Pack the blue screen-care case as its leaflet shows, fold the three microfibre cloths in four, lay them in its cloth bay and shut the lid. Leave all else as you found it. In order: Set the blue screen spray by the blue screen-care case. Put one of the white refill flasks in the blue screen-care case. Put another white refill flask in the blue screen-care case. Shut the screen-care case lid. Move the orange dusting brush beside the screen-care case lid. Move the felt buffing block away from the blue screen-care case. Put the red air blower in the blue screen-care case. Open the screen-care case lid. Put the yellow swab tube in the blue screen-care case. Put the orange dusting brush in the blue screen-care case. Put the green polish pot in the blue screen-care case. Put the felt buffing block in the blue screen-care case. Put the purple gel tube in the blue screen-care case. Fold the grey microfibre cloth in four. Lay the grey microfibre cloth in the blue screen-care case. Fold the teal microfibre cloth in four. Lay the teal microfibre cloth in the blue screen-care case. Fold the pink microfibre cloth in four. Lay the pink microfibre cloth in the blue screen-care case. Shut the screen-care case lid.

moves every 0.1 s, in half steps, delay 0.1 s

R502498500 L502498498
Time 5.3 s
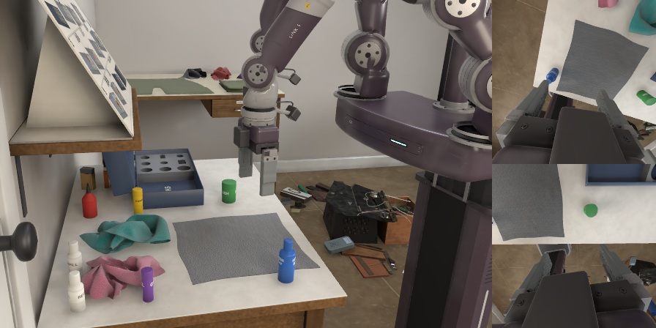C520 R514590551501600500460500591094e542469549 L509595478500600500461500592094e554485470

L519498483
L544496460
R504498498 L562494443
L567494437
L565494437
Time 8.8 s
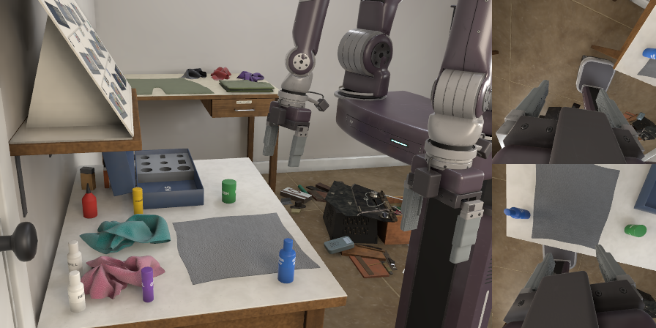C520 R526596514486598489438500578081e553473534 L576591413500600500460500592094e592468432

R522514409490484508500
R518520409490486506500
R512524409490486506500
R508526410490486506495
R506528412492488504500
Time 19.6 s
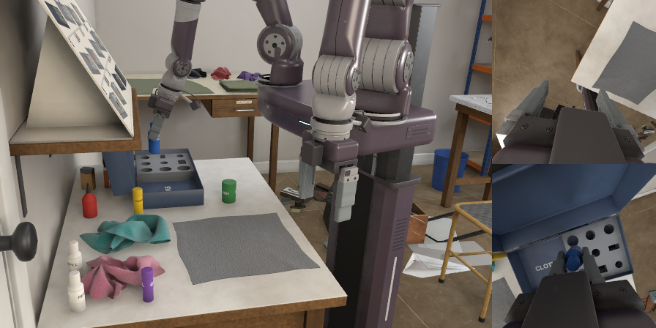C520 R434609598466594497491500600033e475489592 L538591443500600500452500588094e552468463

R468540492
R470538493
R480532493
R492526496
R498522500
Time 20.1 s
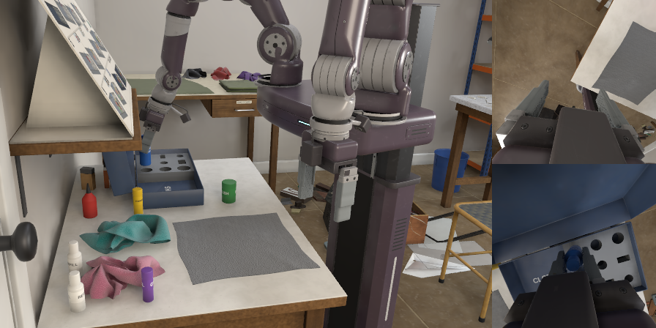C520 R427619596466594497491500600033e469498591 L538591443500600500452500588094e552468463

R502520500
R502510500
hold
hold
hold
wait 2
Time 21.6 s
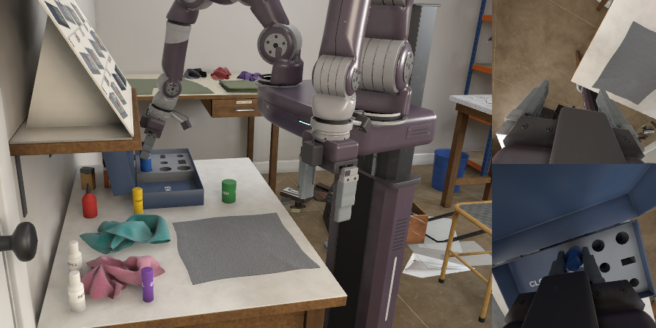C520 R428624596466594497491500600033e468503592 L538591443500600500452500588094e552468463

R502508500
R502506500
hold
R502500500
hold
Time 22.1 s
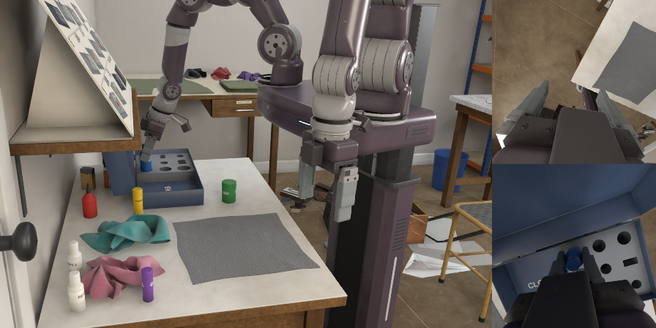C520 R428626596466594497491500600033e468505592 L538591443500600500452500588094e552468463

hold
R502504500
R502512500
R502514500
R500514500
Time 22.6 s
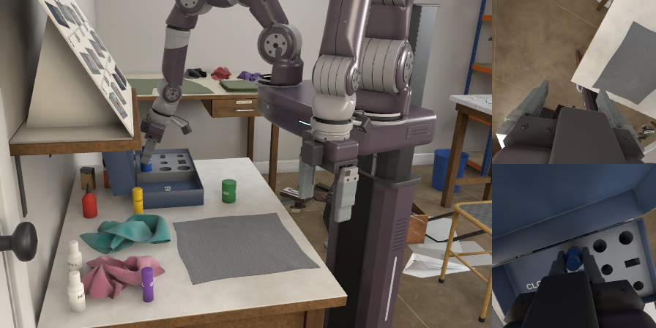C520 R428628596466594497491500600033e468507592 L538591443500600500452500588094e552468463

R502514500
R502514500
hold
hold
R502500500500500500514
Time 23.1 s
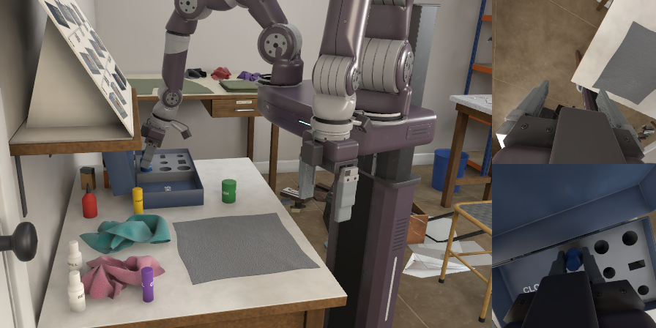C520 R428631596466594497491500600033e467510592 L538591443500600500452500588094e552468463

hold
R500500500
hold
hold
hold
R510476500
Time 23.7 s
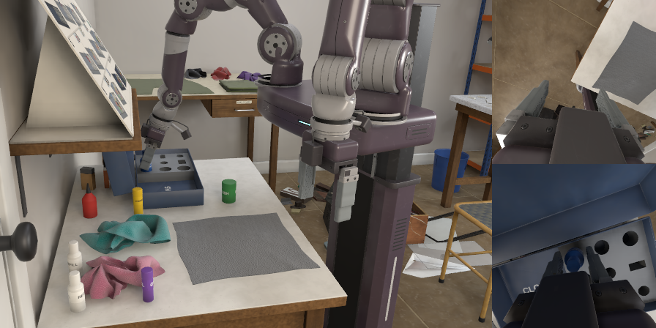C520 R428631596466594497491500600047e467510592 L538591443500600500452500588094e552468463

R518454501
R522444501
R524448497
R525452489
R529458477500496502500
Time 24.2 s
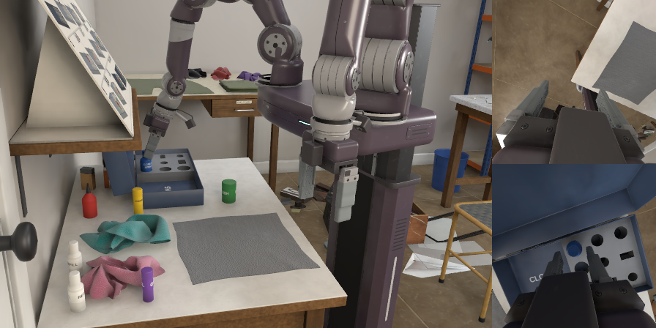C520 R432621596466594497491500600047e471501592 L538591443500600500452500588094e552468463

R536468456498492506500
R543474438498490510500
R548480426497490512500
R550482422497490512503e552490454 Le500500498
R548484422495488512500
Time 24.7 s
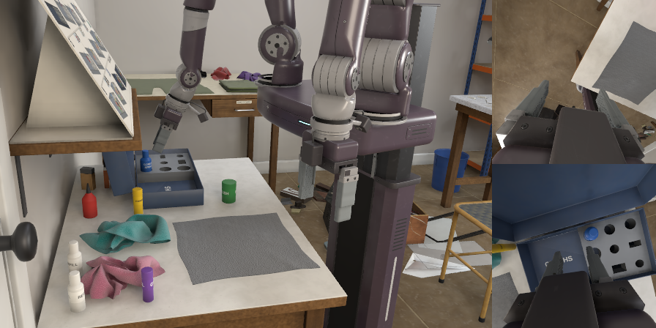C520 R441613583460591494485500599047e482493584 L538591443500600500452500588094e552468463

R548484420495488512500e524488457 Le500500502
R546484420495488512500e504486452 Le502500504
R542486420497488512500e499490446
R536492418495488512500e505500440
R530494413495488512500e515506435
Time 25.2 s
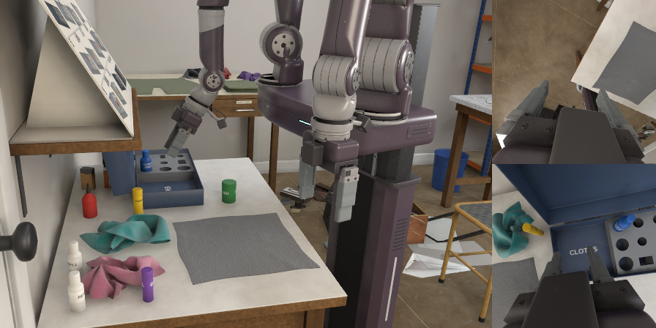C520 R453609563451587488475499597050e488490571 L538591443500600500452500588094e552468463

R520500409494488510500
R513502406493488512503
R509504406493488512500
R509506406493490512500
R509506404494490510500
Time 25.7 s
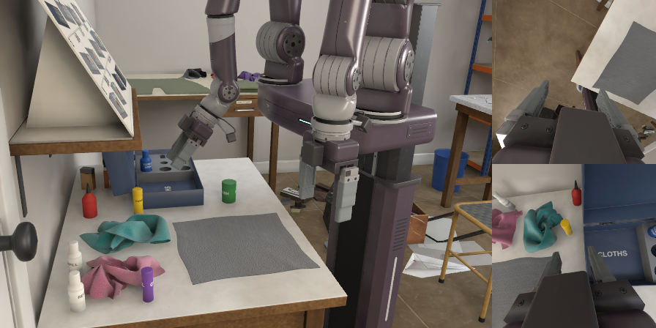C520 R458609540444580480466500594053e493494553 L538591443500600500452500588094e552468463

R509506404493488512500
R509506404493488512500
R509506406493490512503
R502506408494490510500
R496508412496490510500
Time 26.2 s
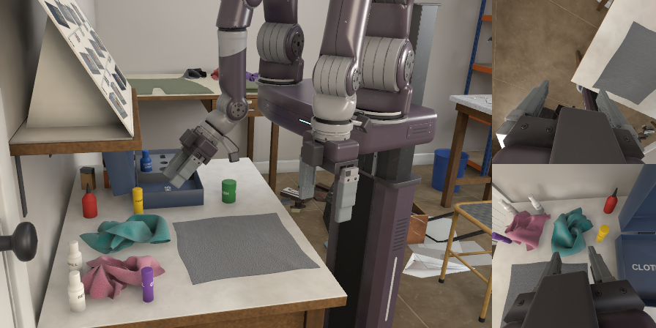C520 R459611515438573472458500591054e500500537 L538591443500600500452500588094e552468463

R490510421496492506500
R483512431
R477514439498498502500
R473514443
R469514442
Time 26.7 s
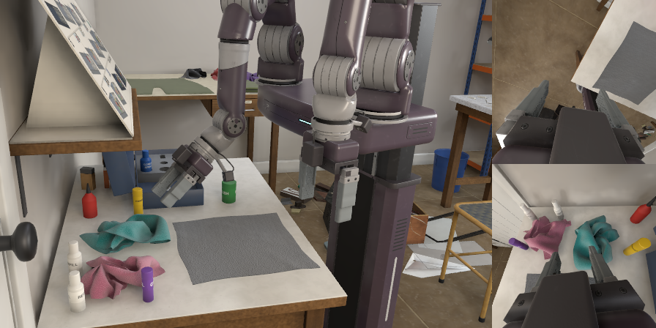C520 R456614495436569467454500589056e501507528 L538591442500600500452500588094e552468463

R469516442
R469516442498500502500
R472514449
R484508467
hold
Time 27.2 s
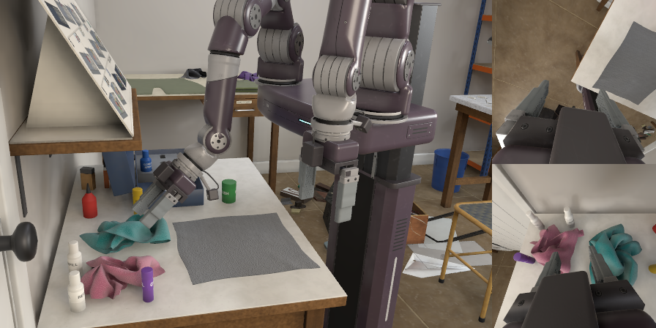C520 R448619480435568467454500589056e497515521 L538591442500600500452500588094e552468463

hold
hold
hold
hold
hold
R500500504
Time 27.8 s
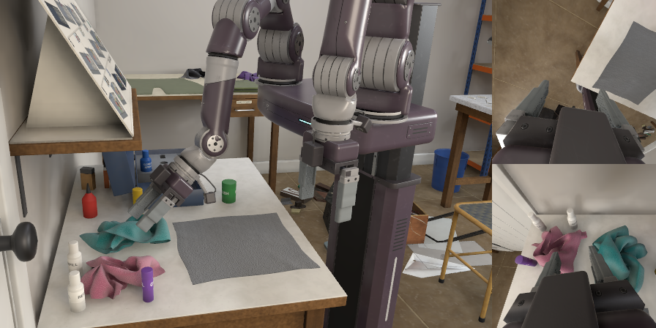C520 R447619478435568466454500589056e497515520 L538591442500600500452500588094e552468463

hold
hold
hold
R477508489500502500497
R453520476500504502500
R441524471498504502500
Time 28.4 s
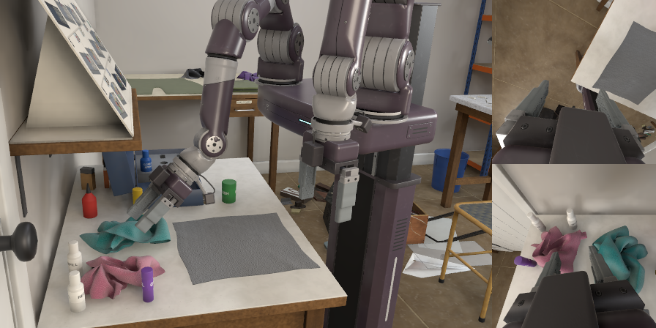C520 R445620477435568467454500589053e496517520 L539591443500600500452500588094e552468463

R441524471498504504500
R443522471498504504500
R445520471498504502500
R451516478
R457514482500500502497
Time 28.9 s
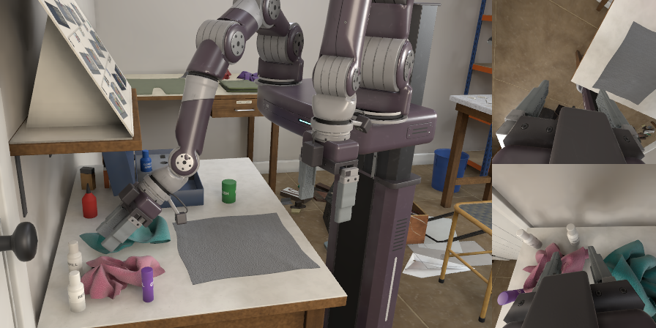C520 R430627469432566469458500591053e488529517 L538591442500600500452500588094e552468463

R463510484
R465508484
R465508484498500500500
R467508486
R478504493
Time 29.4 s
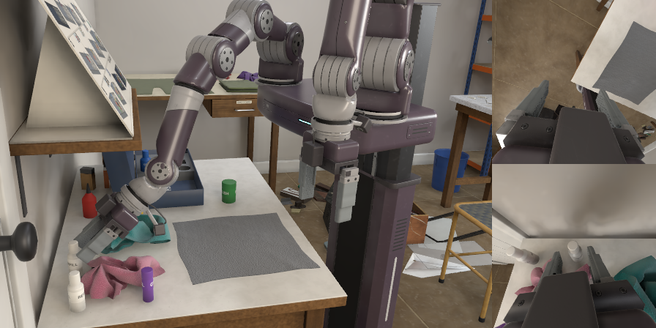C520 R419631464431566469458500591050e483537516 L538591442500600500452500588094e552468463

hold
hold
hold
hold
hold
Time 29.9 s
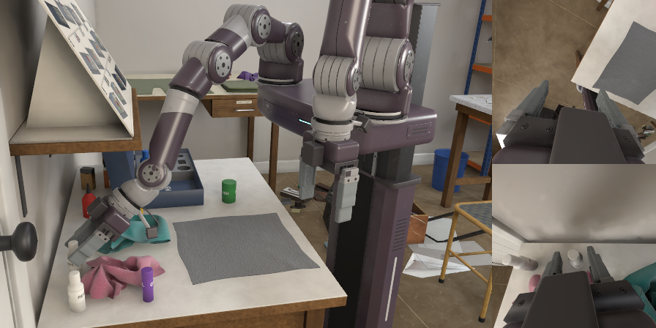C520 R417631463432566468458500591050e482539516 L538591442500600500452500588094e552468463

hold
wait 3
R500498502500500500496
hold
R500498502500500500496
hold
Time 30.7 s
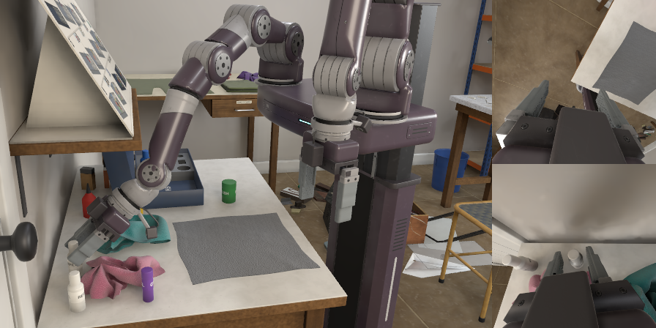C520 R416632463432566469458500591042e482539516 L538591442500600500452500588094e552468463

R502498502500500500496
hold
R502498502500500500496
hold
R500498504500500500496
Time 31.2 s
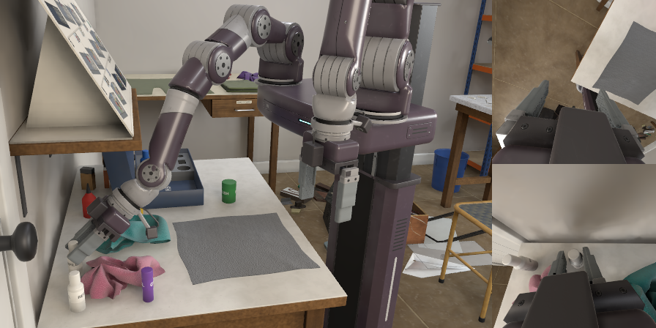C520 R417632463432566469458500591034e482539515 L538591442500600500452500588094e552468463

hold
R500496502500500500496
hold
R502498502500500500496
hold
hold
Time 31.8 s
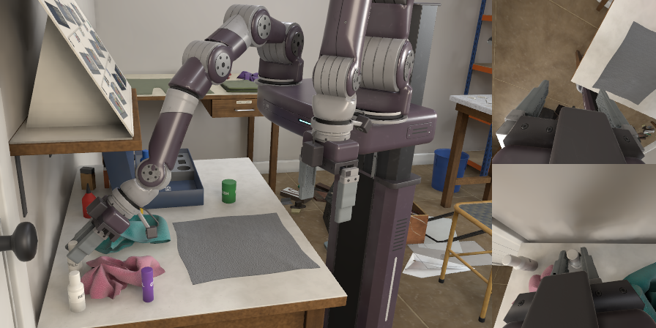C520 R416632463432566469458500591027e482539515 L538591442500600500452500588094e552468463

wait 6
R508484504
R514472505
R522464509
R527464515
R535460522
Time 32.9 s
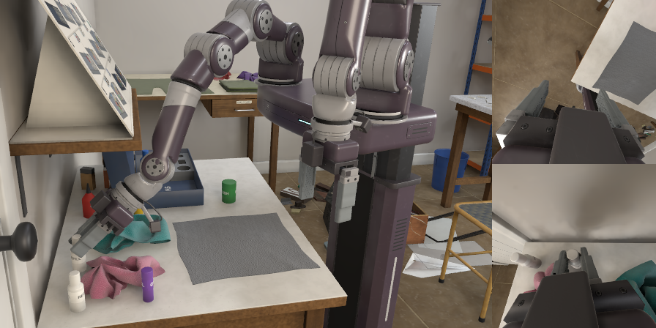C520 R419627463432566469458500591027e483533515 L538591442500600500452500588094e552468463

R543458528
R546458532
R548460536
R546462544
R545466554500502500500
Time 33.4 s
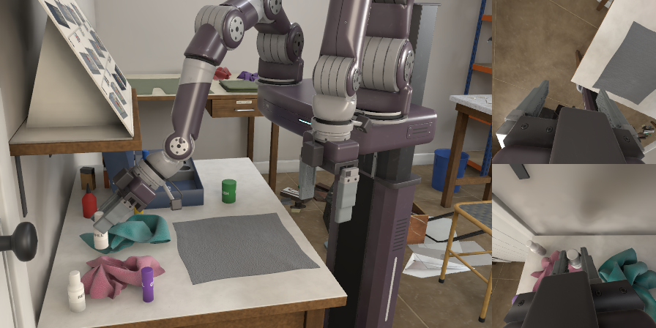C520 R430617470432566469458500591027e489519518 L538591442500600500452500588094e552468463

R543472568e526458537
R540476580500504500500e524462539 Le502502506
R540478586
R540478586500504500500
R540482586
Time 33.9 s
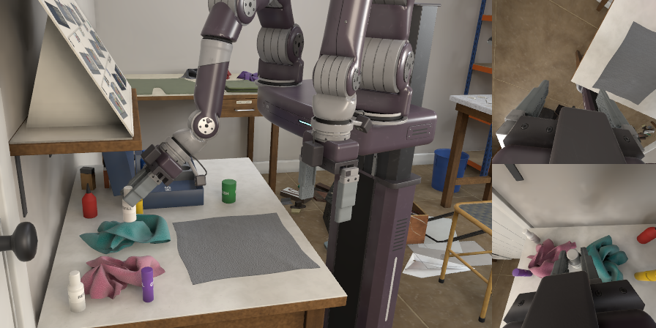C520 R441609488431566469459500591027e495507527 L538591442500600500452500588094e553468464

R540482586500504500500
R538480588
R536480590500504502500
R526486589502506502500
R516490591502506500500
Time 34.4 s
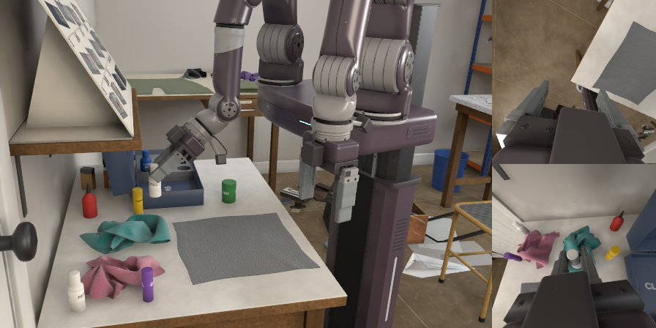C520 R451604510431566471461500592027e499498538 L538591442500600500452500588094e552469464

R503494594500506500500
R495498598500508500500
R491500598500508500500
R489498600502508502500e459500552 Le500500502
R489498598502508502500e457502560
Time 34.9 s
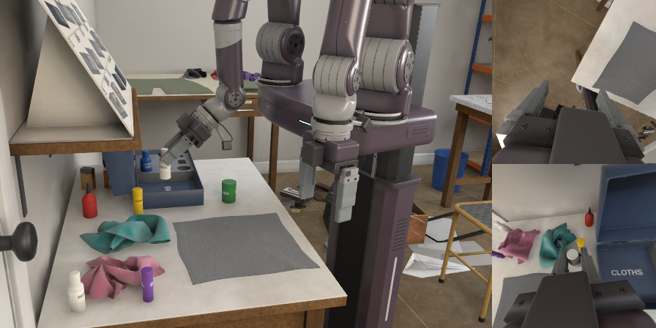C520 R452603534430566474466500594027e495496550 L538591443500600500452500588094e552469464

R490500590500508500500e467502566
R495500556e484502545
R499498522e495502516
Re498502498
hold
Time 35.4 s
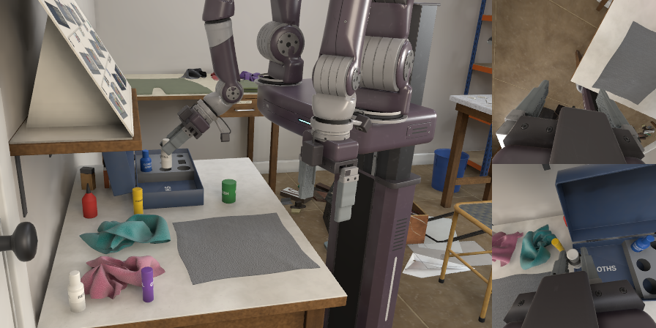C520 R451603551428566478471500596027e489496563 L538591443500600500452500588094e552468464

hold
hold
hold
hold
hold
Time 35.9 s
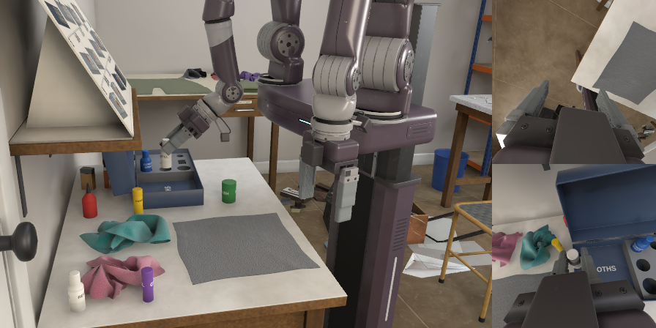C520 R450603551428566478471500596027e488496563 L538591443500600500452500588094e552468464

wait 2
R473500525
R444500547500502500500
R433502559
R437500563502504500500
R452498572502506500500
